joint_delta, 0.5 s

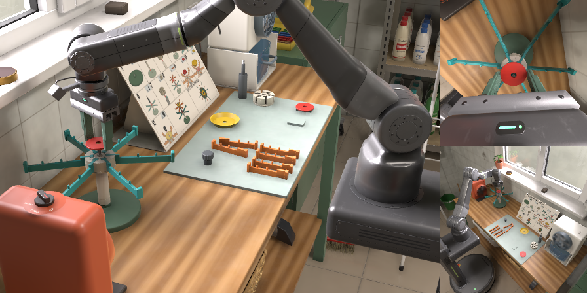R joints -25 54 51 0 76 -45, 683 216 199, 0 0 -100, 94 -35 0, 57. Torso joints 537. Base. Camera 2 1255 859, 31 -82 -49, -94 -35 1

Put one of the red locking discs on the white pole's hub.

R501504502500494499490 B500500500
